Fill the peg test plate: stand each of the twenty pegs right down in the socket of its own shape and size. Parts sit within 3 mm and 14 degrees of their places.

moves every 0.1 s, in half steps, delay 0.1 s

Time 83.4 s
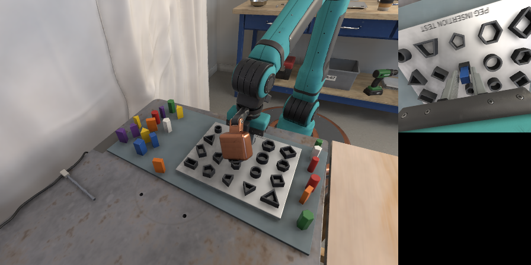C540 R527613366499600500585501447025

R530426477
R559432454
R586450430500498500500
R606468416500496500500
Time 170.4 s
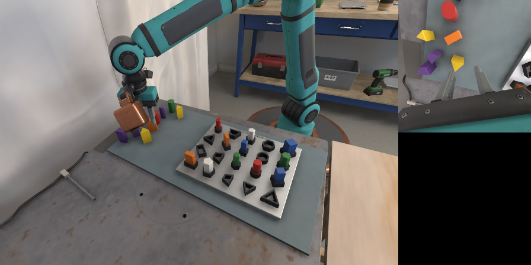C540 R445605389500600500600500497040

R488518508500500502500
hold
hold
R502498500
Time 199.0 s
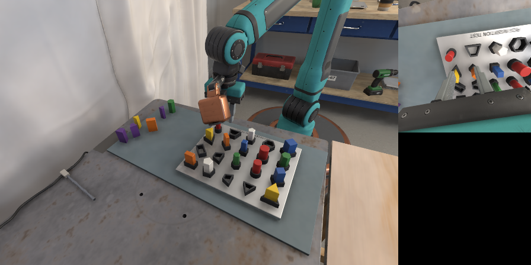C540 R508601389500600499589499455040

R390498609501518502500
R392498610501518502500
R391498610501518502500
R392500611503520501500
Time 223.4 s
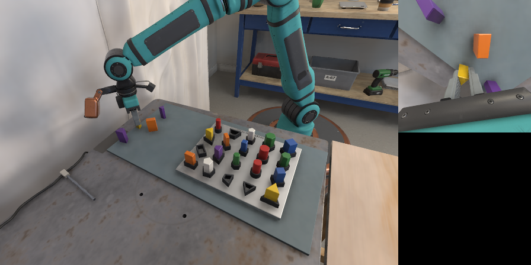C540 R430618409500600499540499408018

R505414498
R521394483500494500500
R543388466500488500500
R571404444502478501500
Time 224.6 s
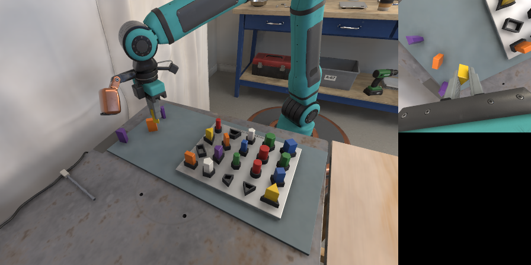C540 R461595383500600500569500427018

R621498401500464500500
R623498401500462500500
R622500402499464498500
R622498403499462498500
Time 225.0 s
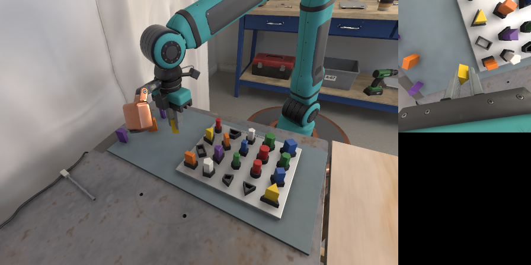C540 R479595368499600501581501442018

R621498401499464498500
R622498400499462498500
R622498402499462498500
R624498402499462498500
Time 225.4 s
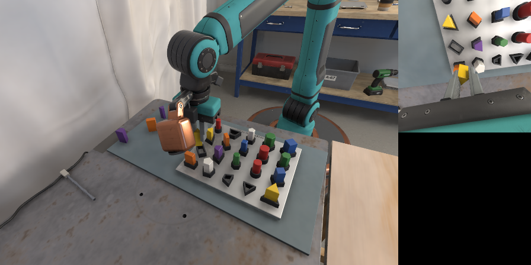C540 R497595354500600501591501459018

R622500403499462498500
R620514403499464498500
R612530408499464498500
R591552427499464498500
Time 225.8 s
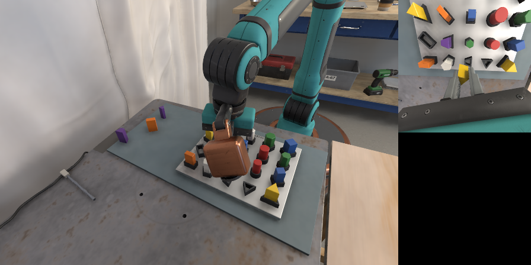C540 R515596339500600501597500477018

R564564447500464498500
R538564469500472498500
R518552486498482500500
R508532495498490500500
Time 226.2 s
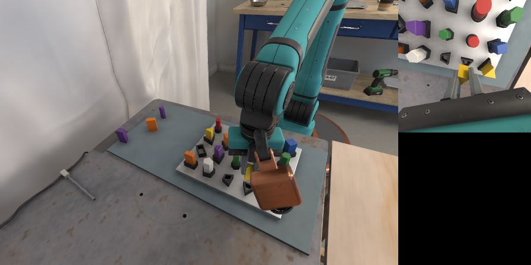C540 R524605331500600501600500495018

hold
hold
R500500502500500500500
hold
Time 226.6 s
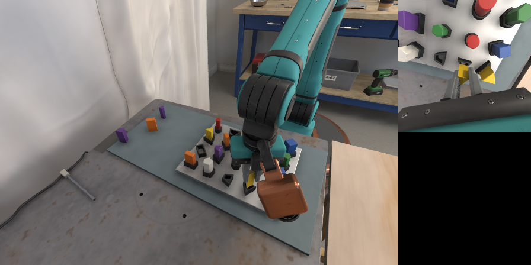C540 R525608331500600500600500498018

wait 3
R502504502
R504508504498498500500
R504514504
R502516504
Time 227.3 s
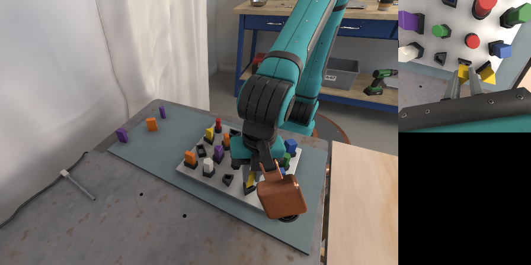C540 R525609331500600500600500498018

R502520502
R500524502
R502524500
R502522502
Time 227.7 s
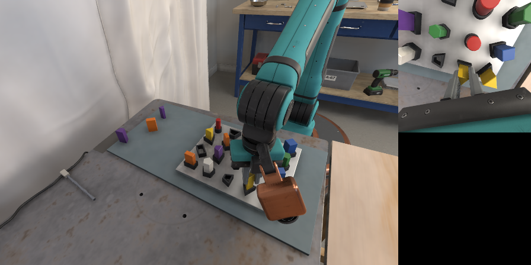C540 R525612331500600500600500498018

R502514502
R500508502
hold
hold
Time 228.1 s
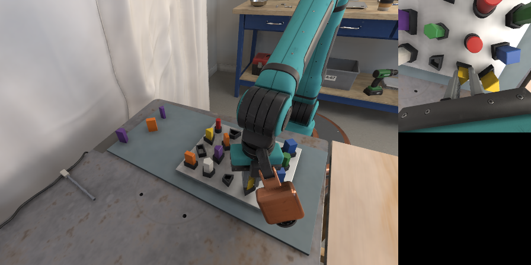C540 R525615331500600500600500498018

hold
R500500502500500500514
R500500502500500500510
hold
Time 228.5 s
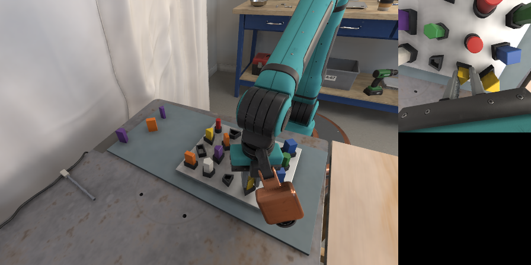C540 R525615331500600500600500498029

hold
R502488500
R502472500
R496450506
R486430514
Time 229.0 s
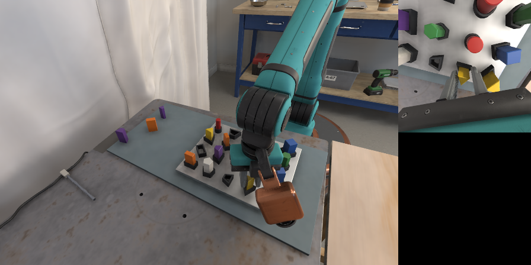C540 R525614331500600500600500498028

R465424535
R435432563500498500500
R409452587500496500500
R390470604500494500500
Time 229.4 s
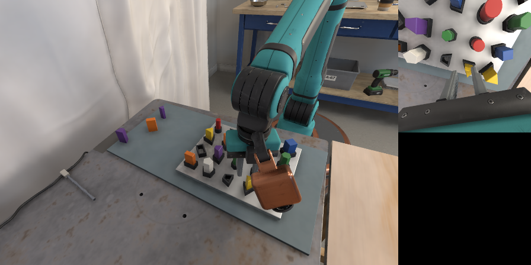C540 R520604336500600499600500499028

R383486611500494500518
R380494614502492500500
R379498615502492500500
R380500616502492502500
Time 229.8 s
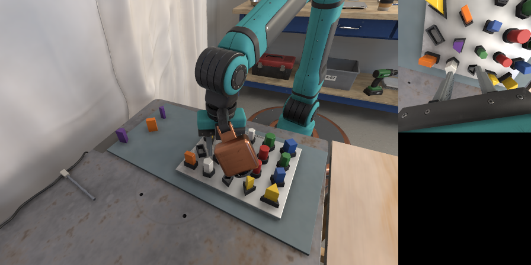C540 R502601352501600499600499502046

R379500615502492502500
R379500615502492502500
R378498614502490502500
R379498615502490502500
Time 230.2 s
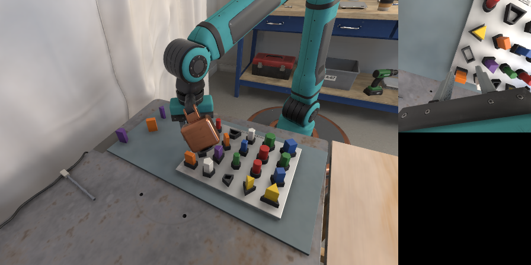C540 R484601369501600499600499506046

R380498616500490500500
R380500616500492500500
R380500615502492500500
R381504614502492502500
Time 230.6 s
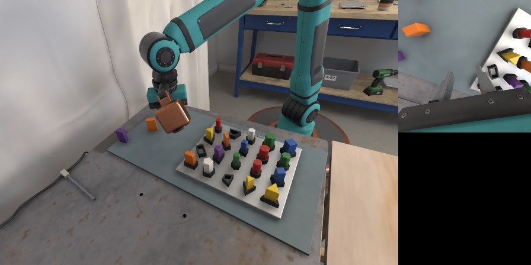C540 R466601386501600499599499511046

R389514605502492502500
R403526592502492502500
R428536571502492502500
R453536545502492502500
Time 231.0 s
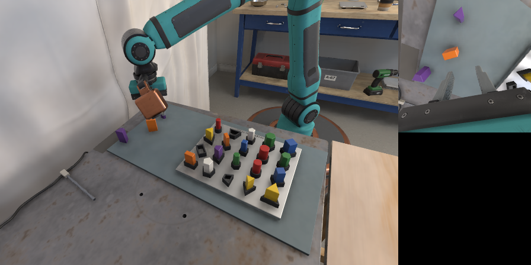C540 R450604401501600499599499515046

R476530526
R490518512
hold
hold
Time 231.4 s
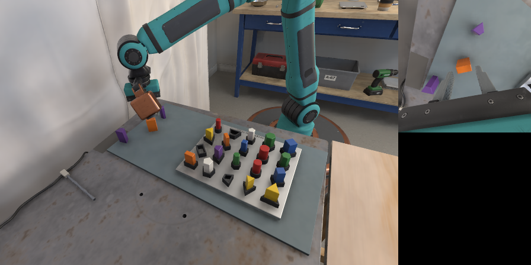C540 R445608405500600500598500518046

hold
hold
R504508499
R505520497
R505538497
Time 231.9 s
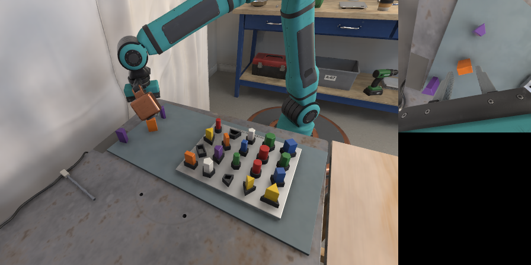C540 R445609405500600500598500518046

R502548498
R502546500
R502538500
R502522500
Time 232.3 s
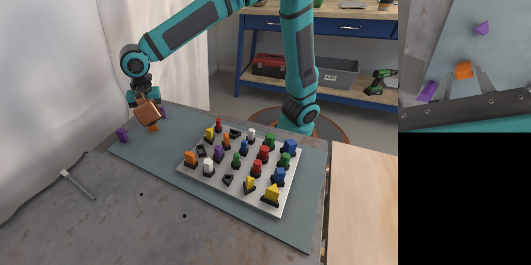C540 R445616405500600500598500518046

hold
hold
R504498501500498500460
R504498501500498500460
